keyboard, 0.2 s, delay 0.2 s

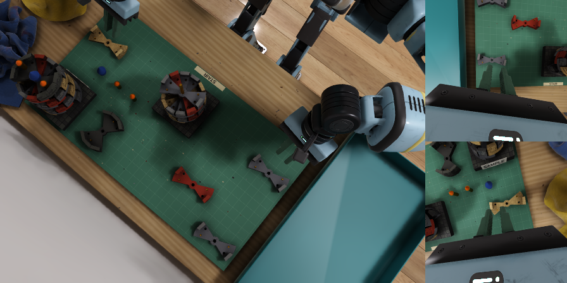R -261 968 467, -28 90 -32, -75 1 67, 18. L 160 919 138, -34 90 -27, -63 -1 78, 18. Base. Camera 1080, -1 98 18, 100 1 0

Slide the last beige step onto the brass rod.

R> a19 f12 w18 e1
